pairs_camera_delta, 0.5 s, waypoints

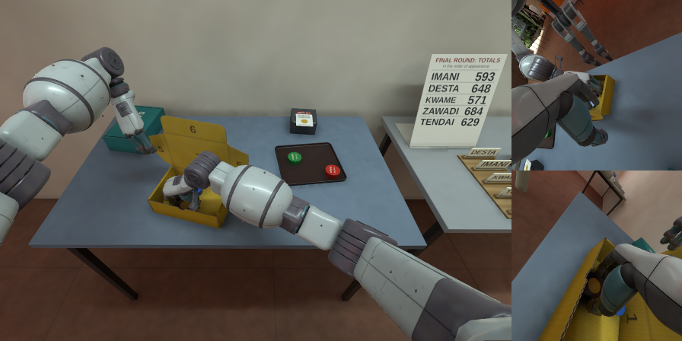R -251 115 883, 5 54 84, -97 -18 18, 56, tips 21 18 153, 30 94 154, 6 95 155. L -385 -105 855, 8 43 90, -47 -78 41, 64, tips 21 -16 153, 30 -101 155, 6 -100 155. Base. Head -10 47. Camera 749, 0 -68 -73

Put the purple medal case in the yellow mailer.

R: position x=-1 y=-35 z=-36 rotation rx=+0.0 ry=+0.4 rz=-0.1 grip=+3 thumb thumb_x=+0 thumb_y=-1 thumb_z=+0 index index_x=+0 index_y=+2 index_z=+0 middle middle_x=+0 middle_y=+2 middle_z=+0 | L: position x=-1 y=+1 z=+0 grip=+1 thumb thumb_x=+0 thumb_y=+0 thumb_z=+0 index index_x=+0 index_y=+0 index_z=+0 middle middle_x=+0 middle_y=+1 middle_z=+0 | base forward=+0 left=+0 turn_left=+0.0
